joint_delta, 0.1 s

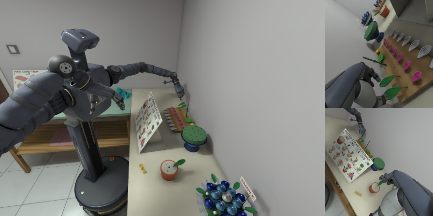R joints 100 64 -53 125 -66 87 -164, 359 -179 463, 0 0 -100, 57 82 0, 96, tips 15 -12 123, 21 106 124, 4 106 125, -13 107 122, -28 104 102. L joints 61 84 -80 56 143 -59 -110, 471 651 145, 29 15 -94, -57 82 -4, 20, tips 15 -22 124, 15 -72 126, 6 -43 74, -10 -40 66, -22 -39 59. Torso joints 719. Base. Camera 757 -569 802, -30 79 -53, 92 38 5

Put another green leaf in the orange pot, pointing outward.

R500500500500499500499500t500500500 L475501495507525535466499t500500500i500501500m500500500r500500500l500500499 B500500500
